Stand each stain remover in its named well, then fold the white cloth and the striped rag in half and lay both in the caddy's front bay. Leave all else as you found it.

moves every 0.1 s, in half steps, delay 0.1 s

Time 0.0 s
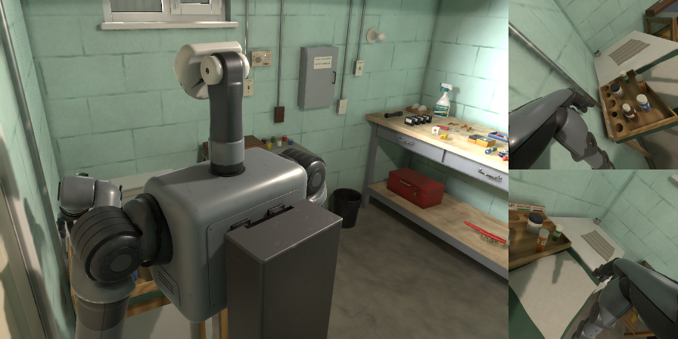C525 R461677538501600499435501576096t517487622i529606624m506607625r482607621e541662468 L388652461500600500564500423096t517513622i529394623m506393625r482393621e425664382

hold
B500500498
B500500492
B500500483
B500500473
R504500501 B500500465
L503500502 B500500458
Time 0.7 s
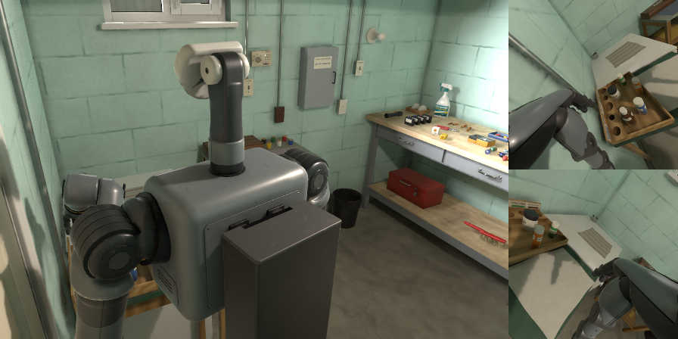C525 R466677539501600500438501578096t517487622i529606624m506607625r482607621e544662466 L389652465500600500562500421096t517513622i529394623m506393625r482393621e424664385

B501500451
B501500445
B500500440
R502500501 B500500434
L503498499 B500500429
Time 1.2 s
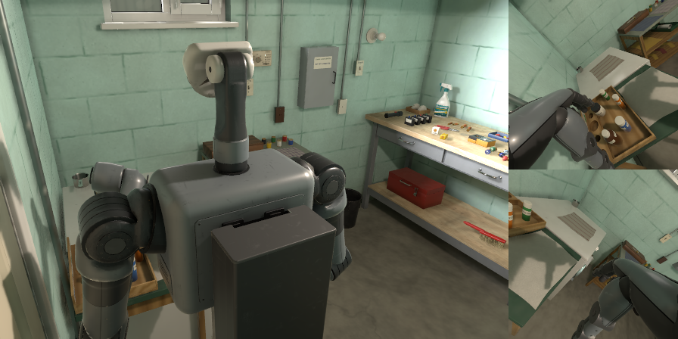C525 R495677543501600499455501589096t517487622i529606624m506607625r482607621e556662456 L405652486500600500544500410096t517513622i529394623m506393625r482393621e423664399

B501500424
B501500422
B500500420
B500500418
B501500417
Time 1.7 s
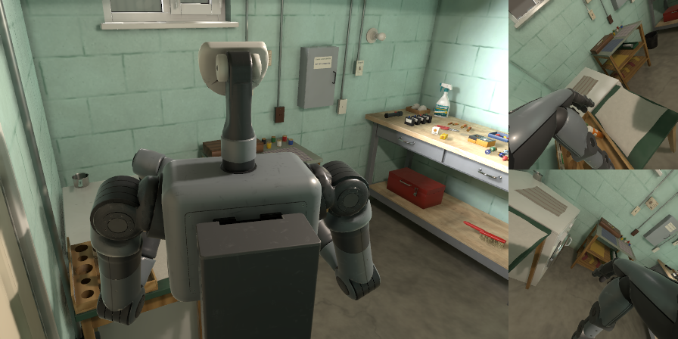C525 R536677538500600499482501598096t517487622i529606623m506607625r482607621e570662437 L433652508500600500517500402096t517513622i529394623m506393625r482393621e426664421

B501500417
B500500418
B500500420
B500500423
B501500427
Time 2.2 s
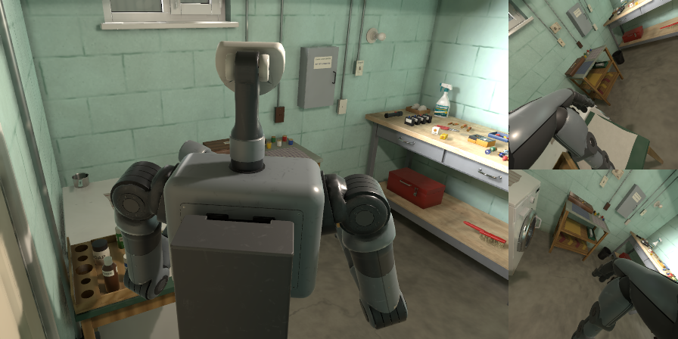C525 R572677522500600499510501600096t517487622i529606624m506607625r482607621e578662414 L466652522500600500489500401096t517513622i529394623m506393625r482393621e436664442

B501500431
B500500437
B500500443
B500500450
B500500456
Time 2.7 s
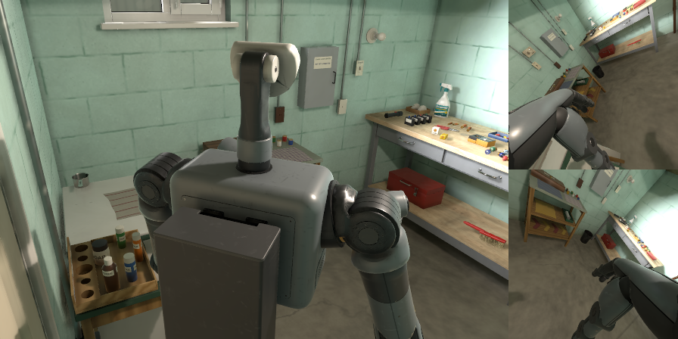C525 R604677496500600499537501593096t517487622i529606623m506607625r482607621e579662393 L501652526500600500462500408096t517513622i529394623m506393625r482393621e448664456

R498500501 L498500501 B500500463
B501500471
R499500503 L498500501 B501500480
B500500488
R496500502 L496500502
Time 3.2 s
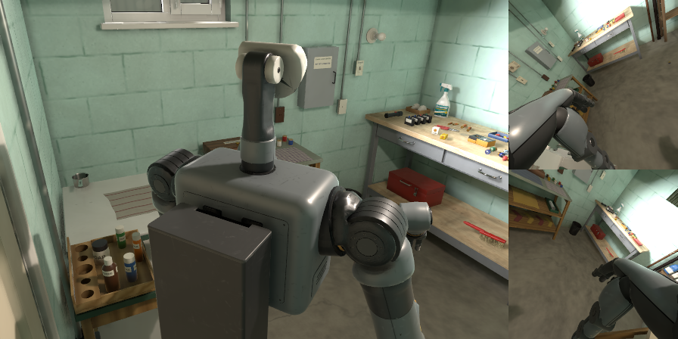C525 R615677481500600499549501587096t517487622i529606623m506607625r482607621e577662383 L518652524500600500450500413096t517513622i529394623m506393625r482393621e456664462

B503500500
B509500503
B515500505
B521500506
B526500507
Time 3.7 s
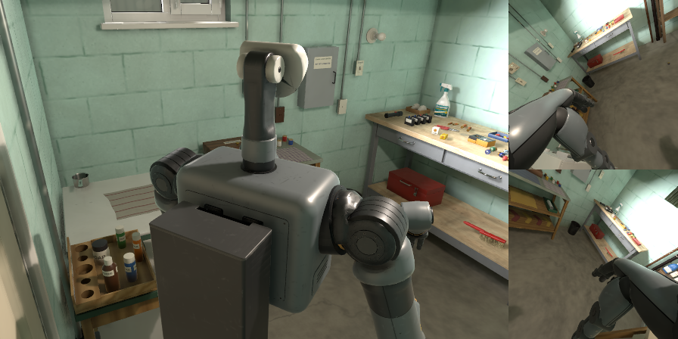C525 R616677483500600499549501587096t517487622i529606623m506607625r482607621e579662385 L519651526500600500450500413096t517513622i529394623m506393625r482393621e458664465

B531500509
B537500510
B542500511
B546501512
B551501514
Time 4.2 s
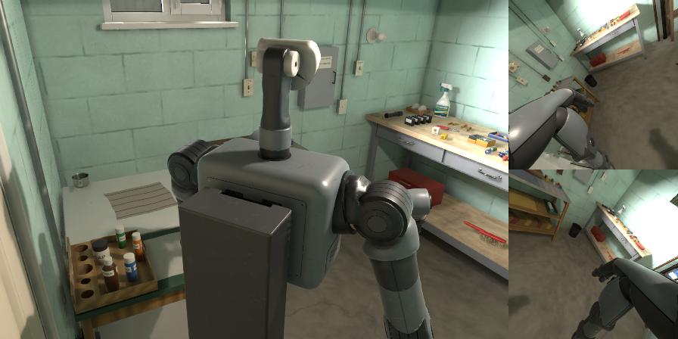C525 R623677503500600499547501588096t517487622i529606624m506607625r482607621e588662404 L524651543500600500453500412096t517513622i529394623m506393625r482393621e464664480

B555501513
B559501513
R501500502 B562501515
B565501516
B567501516
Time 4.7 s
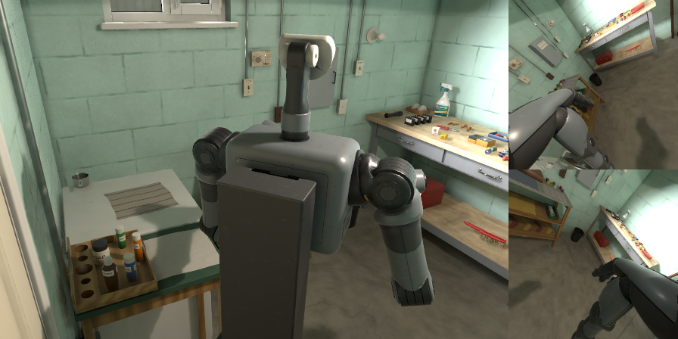C525 R632677537500600499542501591096t517487622i529606623m506607625r482607621e602662436 L531652572500600500458500409096t517513622i529394623m506393625r482393621e475664505

B570501517
B571501518
B572501518
B573501518
B574501518
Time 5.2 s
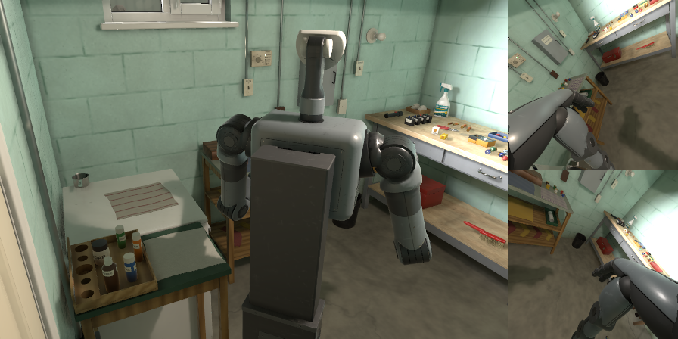C525 R640677580500600499536501593096t517487622i529606624m506607625r482607621e618662477 L538652608500600500464500407096t517513622i529394623m506393625r482393621e486664537

B574501519
B573502519
B571501518
B569501516
B567501515
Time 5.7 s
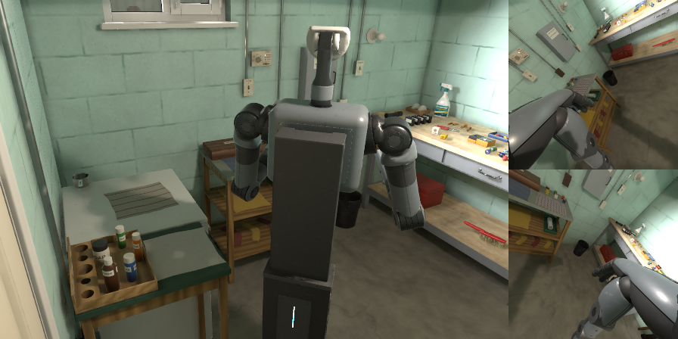C525 R646677625500600499529501596096t517487622i529606623m506607625r482607621e631662521 L542652646500600500471500404096t517513622i529394623m506393625r482393621e495664571

B565501517
B562501515
B559501515
B555501514
B550501512
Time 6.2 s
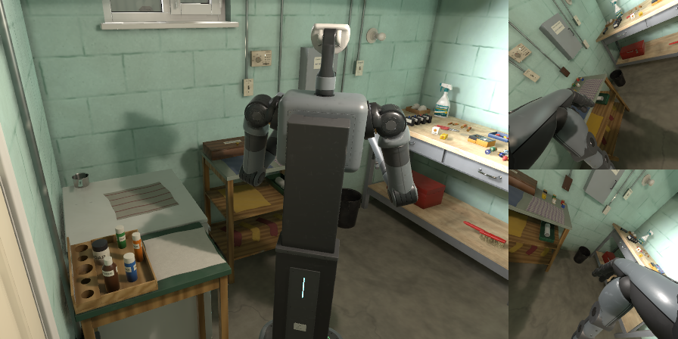C525 R649677665500600499523501597096t517487622i529606623m506607625r482607621e640662559 L543652679500600500476500403096t517513622i529394623m506393625r482393621e501664601

B546501510
B542501509
B537501508
B531501507
B526500505
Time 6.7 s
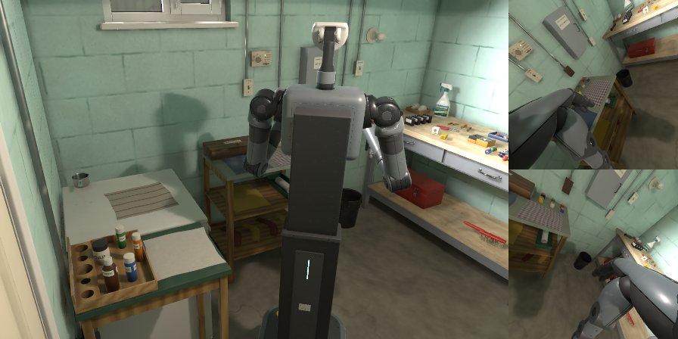C525 R649677693500600499519501598096t517487622i529606623m506607625r482607621e645662587 L543652702500600500480500402096t517513622i529394623m506393625r482393621e505664623

L499498494 B521500503
B515500503
B508500504
hold
B501500505
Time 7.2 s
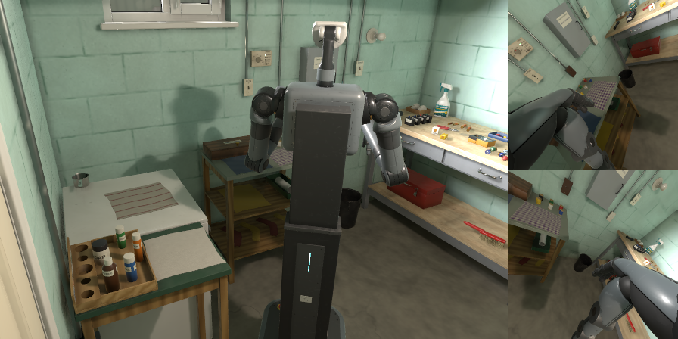C525 R650677704500600499518501598096t517487622i529606623m506607625r482607621e646662598 L544652712500600500482500402096t517513622i529394623m506393625r482393621e506664632

B503500511
B505500518
B506500524
B508501530
L496500500 B510501535
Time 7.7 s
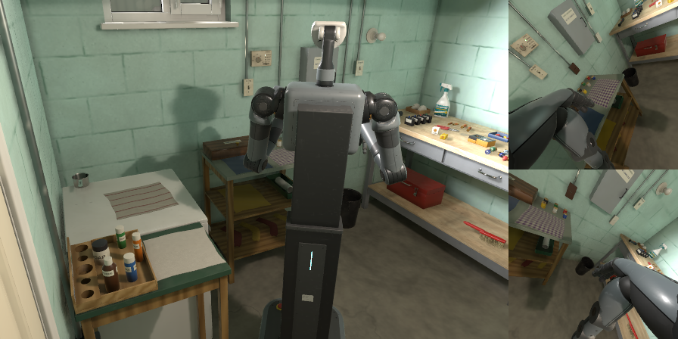C525 R644677709500600499513501599096t517487622i529606623m506607625r482607621e646662603 L538652712500600500486500401096t517513622i529394623m506393625r482393621e504664631

R496498500 B511501540
B512501545
B514501551
B516501556
B517501560
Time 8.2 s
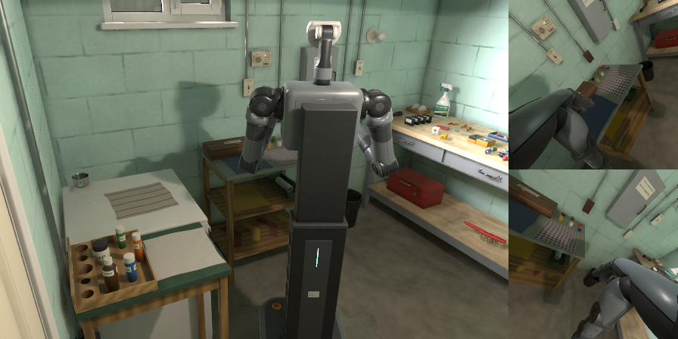C525 R626677725500600499498501600096t517487622i529606623m506607625r482607621e643662623 L521652712500600500501500400096t517513622i529394623m506393625r482393621e498664627

B518501564
B519502568
B519502572
R498500500 B520502575
B521502576
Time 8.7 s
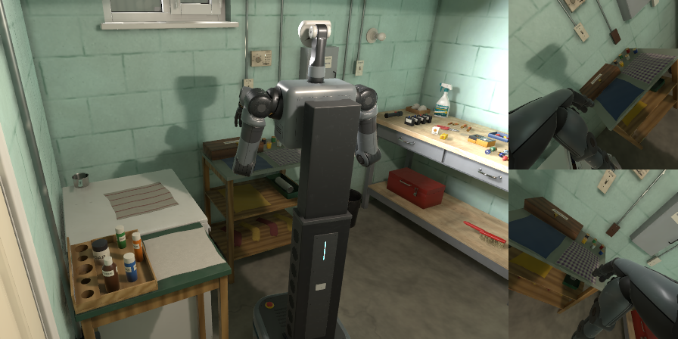C525 R587677748500600499471501596096t517487622i529606623m506607625r482607621e632662652 L489652706500600500528500404096t517513622i529394623m506393625r482393621e491664619

L498500499 B522502579
B523502581
B523502582
B523502582
L500500497 B523502583
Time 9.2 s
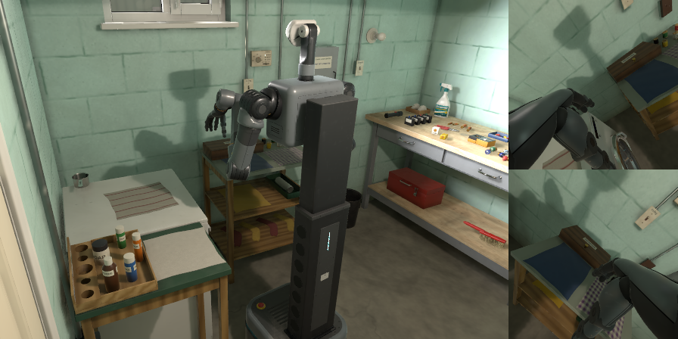C525 R537677759501600499443501582096t517487622i529606623m506607625r482607621e609662682 L456652690500600500556500417096t517513622i529394623m506393625r482393621e485664607

R500498497 B523503584
B522503582
B522503579
B522503577
B521503576
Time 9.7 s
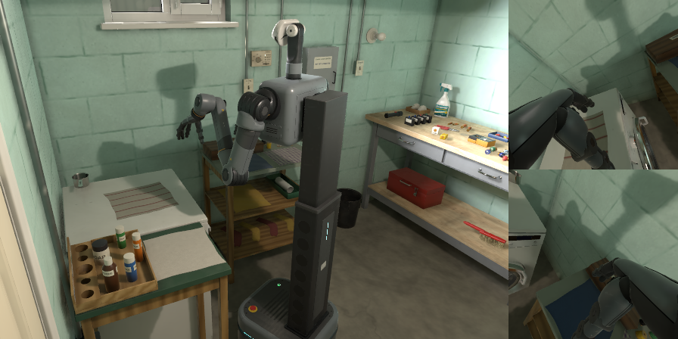C525 R485677754501600500420501560096t517487622i529606623m506607625r482607621e577662704 L429652663500600500579500439096t517513622i529394623m506393625r482393621e484664593

B520502573
B519502570
B518502567
B517502564
B516502560
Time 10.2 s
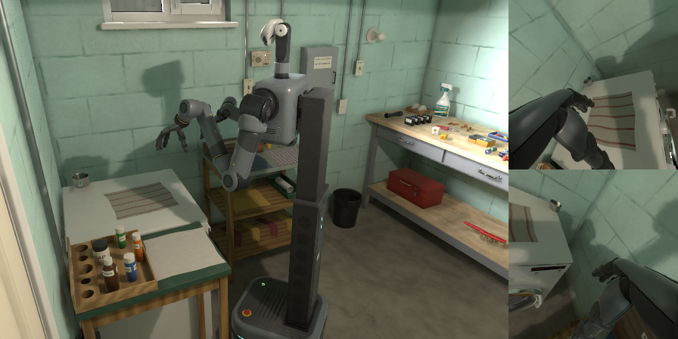C525 R442677736501600500407501536096t517487622i529606623m506607625r482607621e545662714 L414652633500600500593500464096t517513622i529394623m506393625r482393621e486664582

R503500501 B515502555
B514502549
B512502543
L500498502 B510502538
B508502533
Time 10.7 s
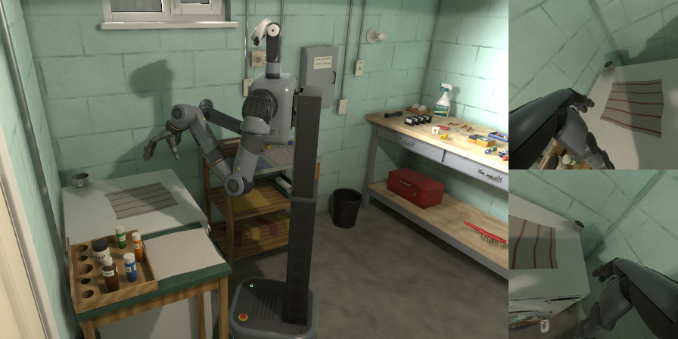C525 R414677716501600500401501516096t517487622i529606623m506607625r482607621e520662715 L408652609500600500599500484096t517513622i529394623m506393625r482393621e489664574

L502500502 B507502527
R502498502 L502500502 B506502521
B504502516
R502500502 B502502509
R502500502
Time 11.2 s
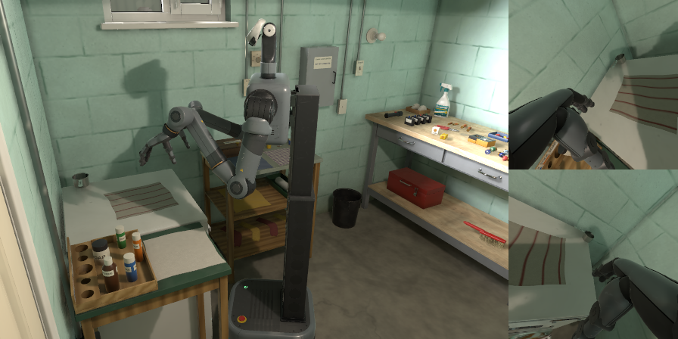C525 R403677705501600500400501506096t517487622i529606623m506607625r482607621e509662714 L407652599500600500600500493096t517513622i529394623m506393625r482393621e491664570

L502498502
hold
hold
hold
B500500500
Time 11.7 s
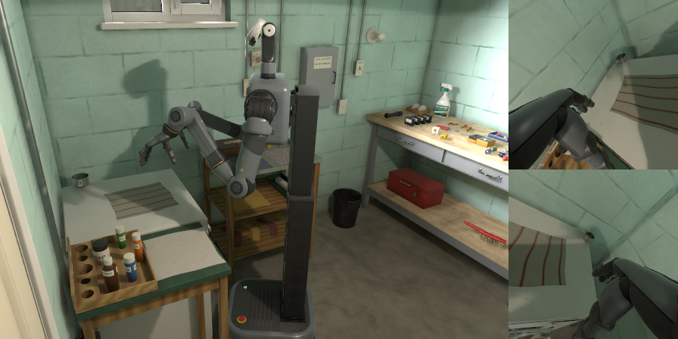C525 R403677705501600500400501506096t517487622i529606623m506607625r482607621e508662714 L407652598500600500600500493096t517513622i529394623m506393625r482393621e491664570

L500502500
Re496508500 L500508500e500508500
R500498500e494514502 L500512500e500514500
Re492518502 L502516500e498518500
Re490520502 L500520500e500522500
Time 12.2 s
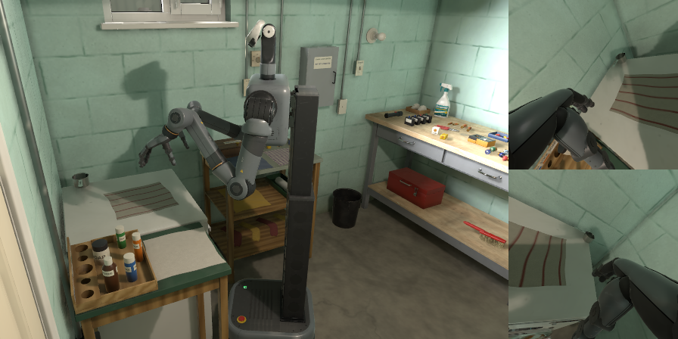C525 R403677705501600500400501506096t517487622i529606623m506607625r482607621e507664714 L407653598500600500600500493096t517513622i529394623m506393625r482393621e491666570

Re488524503 L500526500e500526500
R500498500e486526505 L500528500e500530500
Re482530505 L500532500e498534500
Re480532503 L500534500e498536500
Re478534503 L500538500e500538500
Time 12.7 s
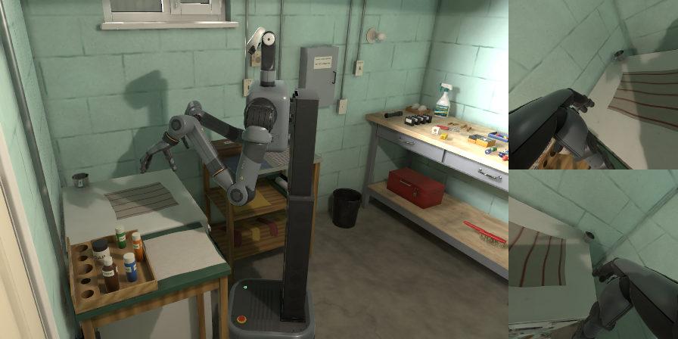C525 R403677705501600500400501506096t517487622i529606623m506607625r482607621e504671715 L407661598500600500600500493096t517513622i529394623m506393625r482393621e491673570

Re478534503 L500540500e500540500
R502498500e476534503 L500542500e500540500
Re474534503 L500542500e502540500
Re474532503 L500544500e504542500
Re472532505 L500544500e504542500
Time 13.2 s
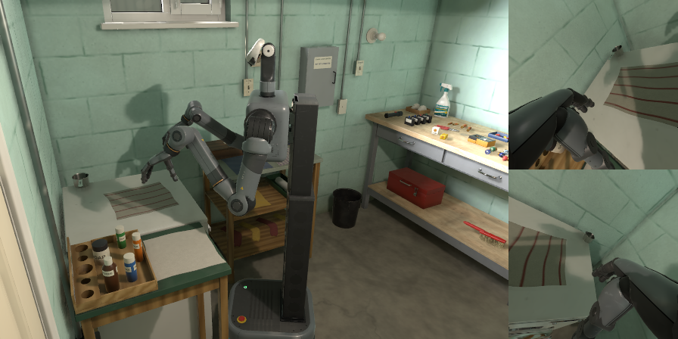C525 R403677705501600500400501506096t517487622i529606623m506607625r482607621e498680716 L407671598500600500600500493096t517513622i529394623m506393625r482393621e491684570

Re472532503 L500542500e502542500
Re472532503 L500542500e502542500
Re470530503 L500542500e502540500
R500500500e470530503 L502540500e500540500
Re470530501 L502536500e498540500
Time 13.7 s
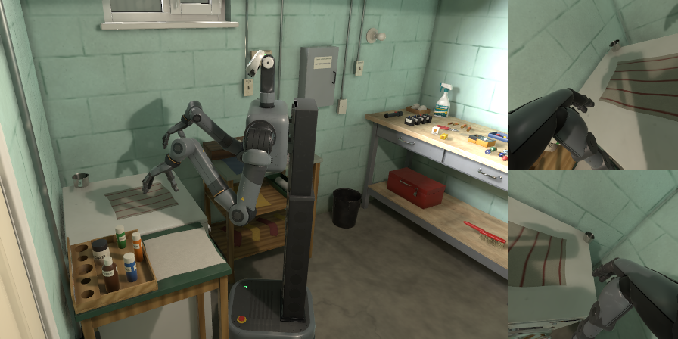C525 R403677705501600500400501506096t517487622i529606623m506607625r482607621e490689717 L407684598500600500600500493096t517513622i529394623m506393625r482393621e492695570

Re470528501 L500534500e494540500
Re470526501 L500530500e492538500
Re474522501 L500528498e494532500
R500500500e480516501 L500522498e498526500
Re486512501 L500518500e500518500
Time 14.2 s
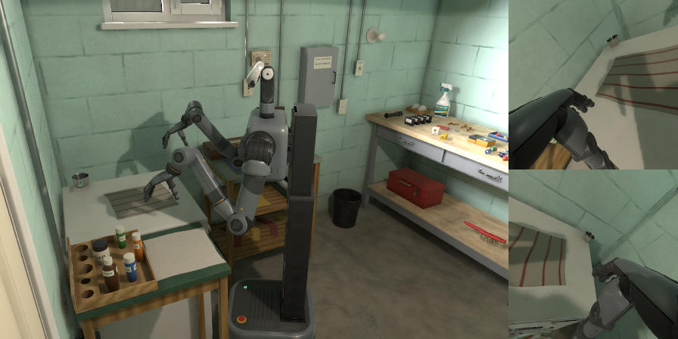C525 R403677705501600500400501506096t517487622i529606623m506607625r482607621e482696717 L407693598500600500600500493096t517513622i529394623m506393625r482393621e491705570

R502502500 L500514502e500514500
L500512502e502510500
Le502506500
hold
hold
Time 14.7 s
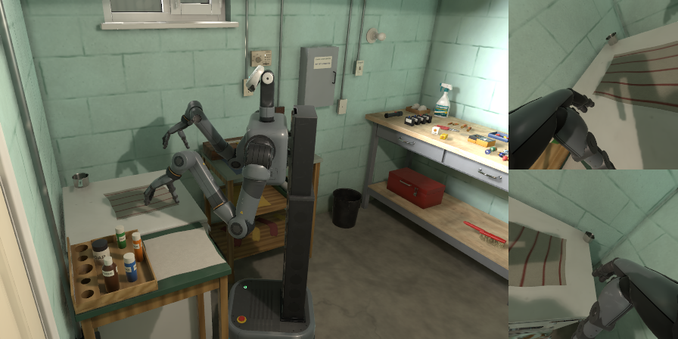C525 R403677705501600500400501506096t517487622i529606623m506607625r482607621e480698717 L407697598500600500600500493096t517513622i529394623m506393625r482393621e491709570

hold
Lr500502500
Lr502520501
Lr504551488
Lr505562459
Lr503543450
hold
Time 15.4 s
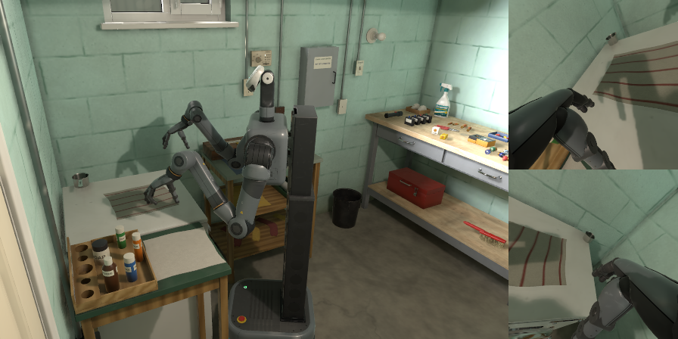C525 R403677705501600500400501506096t517487622i529606623m506607625r482607621e480698717 L407697598500600500600500493096t517513622i529394623m506393625r486445607e491709570

Lr500502485
Lr500501494
L500496498t500497501i500502501m500503500r500499495
L500478498t500492502i499508501m500508500e479494487
L500456494t500488502i499511501m500512500e459486476
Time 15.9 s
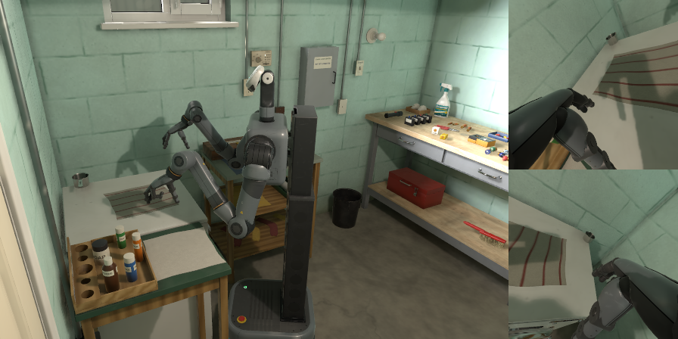C525 R403677705501600500400501506096t517487622i529606623m506607625r482607621e480698717 L407696598500600500600500493096t517512622i529394624m506394625r487461568e490709570

L497444470500502500500t500489501i499511500m500512500e453484480
L491442444500504500500t500489500i499511500m500512500e457484486
L488462420500504500500t500491499i499512500m500512500
L486486403500506500500t500490500i499512500m500512500
L485500397500506500500t500489500i499511500m500511500
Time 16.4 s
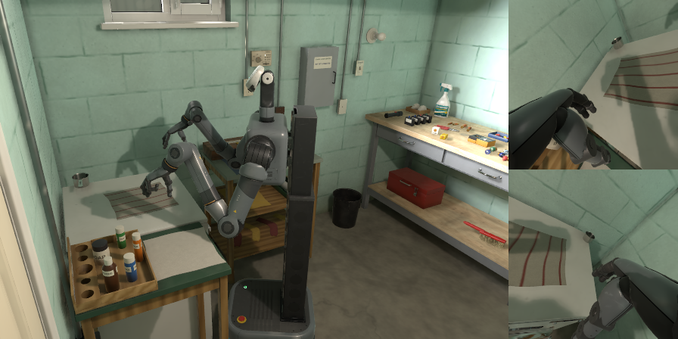C525 R403677705501600500400501506096t517487622i529606623m506607625r482607621e480698717 L406684587500600500600500491067t517495624i527413625m506412625r487459567e481705565

L485500397500506500500t500495500i500501500m500502500
L485500399500506500500t501484498i500506499m500506498r500500498
L483500399500506500500t500499500i500502500m500503500r500501500
L483500399498506500500t500498500m500502500e509478438
L485500399498506502500t500488498i499508499m500508499r500500499e526466409
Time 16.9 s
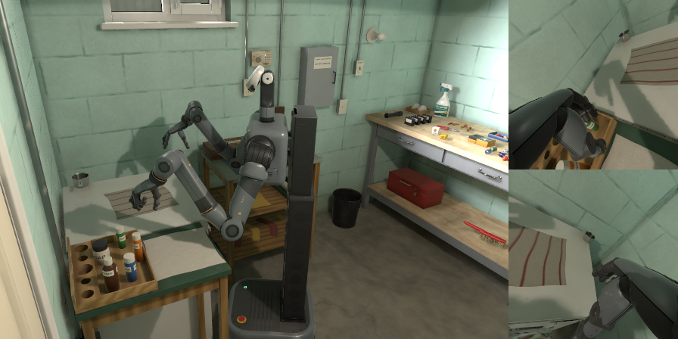C525 R403677705501600500400501506096t517487622i529606623m506607625r482607621e480698717 L401684559501600501599500485040t518480623i526424624m506423624r487460566e481703557

L487500396500504502500t499500500i500501500m500500501r500500501e532460406
L488498402500504500500i500498500e517466433
R500500500 L489498424500504500500m500496501r500500501e502476466
L492500450500504502500
L495500474
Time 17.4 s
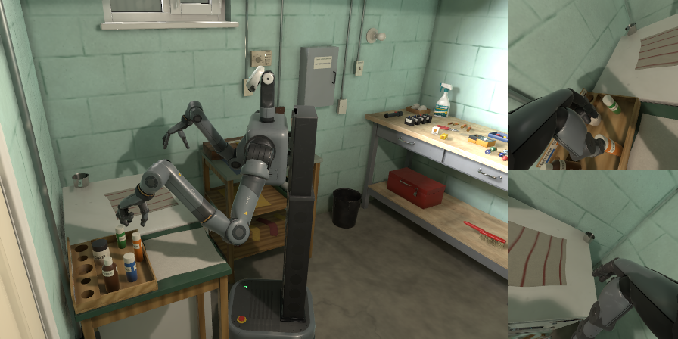C525 R403677704501600500400501506096t517487622i529606623m506607625r482607621e480698717 L398684533501600500598499480041t516481623i526424624m506424625r487460567e485694538

hold
hold
hold
hold
hold
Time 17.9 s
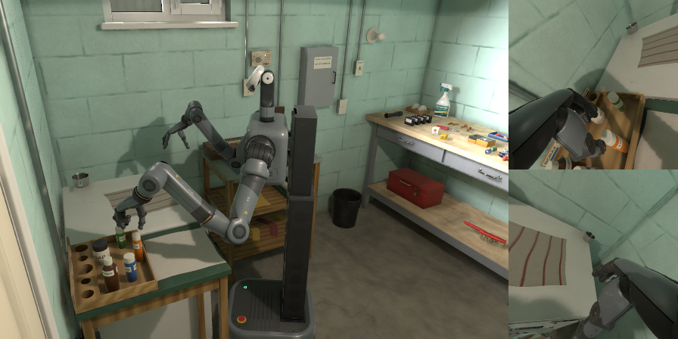C525 R403677705501600500400501506096t517487622i529606623m506607625r482607621e480698717 L397684530500600500598500479043t516482623i526423624m506424625r487460567e485693537

L506514502
L510528504498498498500
L508536504
L504538502500500500500t501497500i500502500m500503500
L502538500t501491500i499508500m500509500
